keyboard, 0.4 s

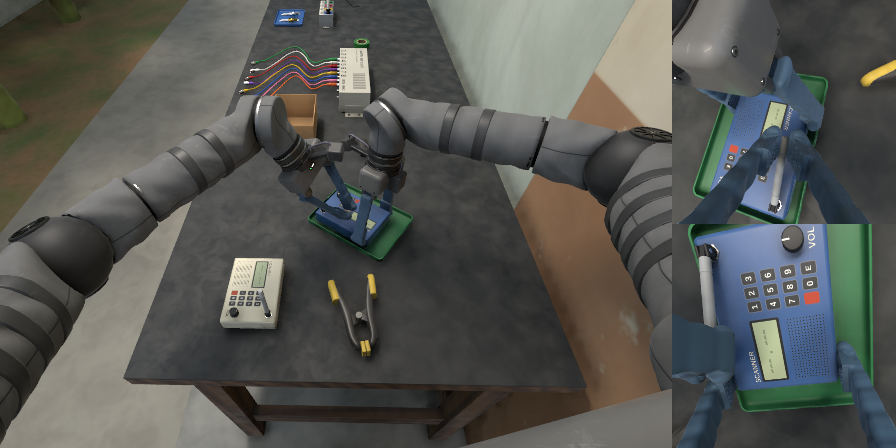R 81 588 498, -5 100 -7, 58 9 81, 99. L 21 541 492, 57 82 -3, -47 29 -84, 6. Camera 622, 0 77 64, 100 0 0

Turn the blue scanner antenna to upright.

R> x10 L> a19 r25 w13 i2 q6 j4 x3
